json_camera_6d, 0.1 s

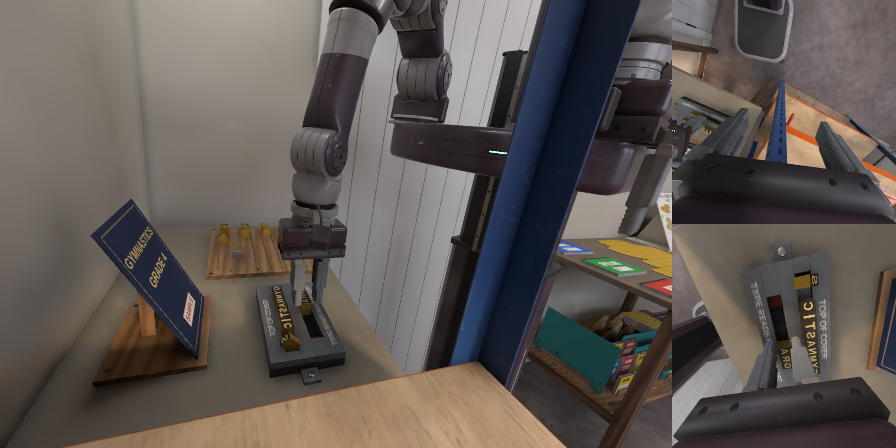R -47 113 487, -11 95 31, -94 1 -35, 23. L 254 -19 331, -11 95 30, 60 30 -74, 94. Base. Camera 1166, 11 -95 -30
{"right": {"position": [-0.047, 0.113, 0.487], "rotation": [0.330, 0.324, -0.887, -0.938, 0.006, -0.347], "gripper": 0.023}, "left": {"position": [0.254, -0.019, 0.331], "rotation": [0.793, -0.100, 0.601, 0.599, 0.304, -0.741], "gripper": 0.094}, "base": [0.000, 0.000, 0.000]}

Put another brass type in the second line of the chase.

{"right": {"position": [-0.057, 0.093, 0.495], "rotation": [0.329, 0.330, -0.885, -0.939, 0.014, -0.344], "gripper": 0.028}, "left": {"position": [0.254, -0.019, 0.331], "rotation": [0.793, -0.100, 0.601, 0.599, 0.303, -0.741], "gripper": 0.094}, "base": [0.000, 0.000, 0.000]}
